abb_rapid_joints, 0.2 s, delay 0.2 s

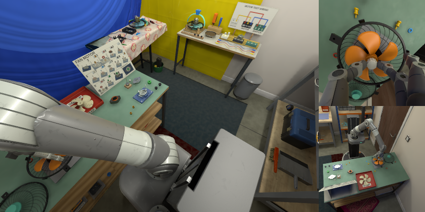R joints -46 34 -17 92 -6 65 152, 550 324 131, 0 0 -100, -81 -58 0, 25, tips 0 -25 175, 30 95 176, 0 23 178, -30 94 177. Torso joints 717. Base. Camera -14 100 777, 37 -46 -81, -78 -63 0
MoveAbsJ [-45.8,34.4,-16.8,92.2,-6.1,64.8,151.7], vmax, fine, tool0;
g_MoveTo 24.6;
Set_thumb [0.0,-25.3,175.4];
Set_index [30.3,94.7,176.3];
Set_middle [0.0,22.6,177.7];
Set_ring [-30.3,94.2,176.7];
Set_torso [717.2];
Set_base [0.0,0.0,0.0];

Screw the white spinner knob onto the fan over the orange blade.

MoveAbsJ [-49.0,35.0,-21.2,92.2,-3.6,65.2,166.6], vmax, fine, tool0;
g_MoveTo 31.1;
Set_thumb [0.0,-29.1,175.6];
Set_index [30.3,94.7,176.2];
Set_middle [0.0,26.5,177.9];
Set_ring [-30.3,94.1,176.8];
